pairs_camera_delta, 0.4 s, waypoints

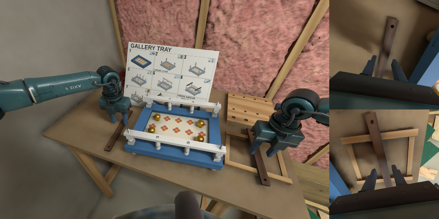R 325 142 488, 0 75 67, 98 15 -16, 42. L -190 50 617, -1 76 65, 98 15 -16, 43. Base. Head 7 41. Camera 479, 0 -75 -66

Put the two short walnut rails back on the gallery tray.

R: position x=+0 y=+17 z=+14 rotation rx=+0.0 ry=+0.1 rz=+0.1 grip=-8 | L: position x=+2 y=+15 z=+17 rotation rx=-0.1 ry=-0.4 rz=-0.3 grip=-8 | base forward=+0 left=+0 turn_left=+0.0 | head pan=+0.1 tilt=+0.0
